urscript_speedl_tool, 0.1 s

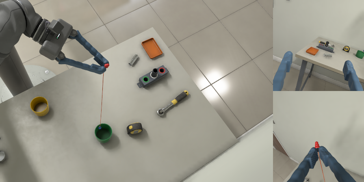R -15 792 406, 87 38 -33, -35 -1 -94, 3. L -40 1345 1144, 70 7 -71, -71 -11 -70, 124. Camera 1495, 9 92 39, 99 -10 0

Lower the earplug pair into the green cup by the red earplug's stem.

speedl(in_tool([-0.051, 0.001, 0.025, 0.00, -0.04, 0.01]), a=5) # right
rq_move(255) # right
speedl(in_tool([0.000, 0.000, 0.000, 0.00, 0.00, 0.00]), a=5) # left
rq_move(0) # left
